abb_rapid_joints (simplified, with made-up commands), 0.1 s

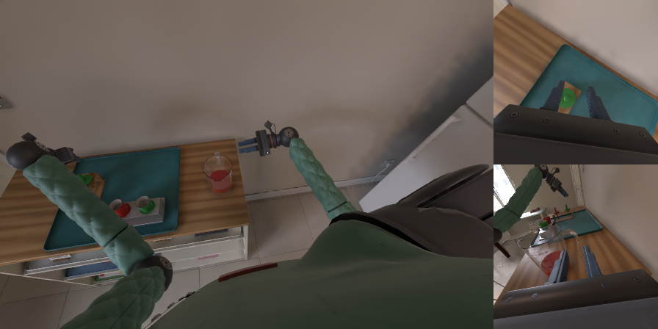R joints -1 23 1 102 98 -71 105, 664 -246 138, 29 93 -20, 95 -30 0, 28. L joints 22 -6 23 104 -3 -88 161, 829 407 187, 56 5 -82, 9 -100 0, 42. Torso joints 916. Base. Camera 130 -33 824, 53 -23 -82, -41 -91 0
T_ROB_R: MoveAbsJ [-1.1,23.4,1.0,102.2,97.7,-71.5,104.9], v10, fine, tool0;
T_ROB_R: g_MoveTo 27.9;
T_ROB_L: MoveAbsJ [21.9,-6.3,23.2,103.6,-3.1,-88.1,160.5], v10, fine, tool0;
T_ROB_L: g_MoveTo 42.3;
Set_torso [915.8];
Set_base [0.0,0.0,0.0];

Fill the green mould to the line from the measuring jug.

T_ROB_R: MoveAbsJ [0.7,22.1,-1.5,100.0,96.2,-71.2,103.7], v200, fine, tool0;
T_ROB_L: MoveAbsJ [22.5,-7.0,23.8,103.6,-4.5,-87.4,160.7], v50, fine, tool0;
Set_base [0.3,0.1,0.0];
